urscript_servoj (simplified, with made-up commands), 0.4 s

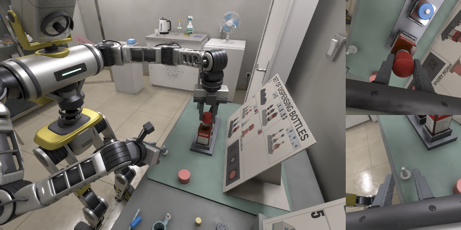R joints 38 24 -40 99 -99 70 -43, 444 20 81, 3 82 -57, 100 -4 0, 36. L joints 90 25 -77 64 -96 101 150, 565 175 160, 1 0 -100, 92 39 1, 35. Torso joints 438. Camera 700 -344 525, -39 73 -56, 88 47 0
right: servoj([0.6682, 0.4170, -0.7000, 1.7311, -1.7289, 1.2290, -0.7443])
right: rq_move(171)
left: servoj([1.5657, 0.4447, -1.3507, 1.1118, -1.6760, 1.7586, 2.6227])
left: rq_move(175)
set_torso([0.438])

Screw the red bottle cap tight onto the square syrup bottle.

left: servoj([1.5400, 0.4496, -1.3588, 1.1224, -1.6872, 1.7324, 2.6257])
left: rq_move(255)
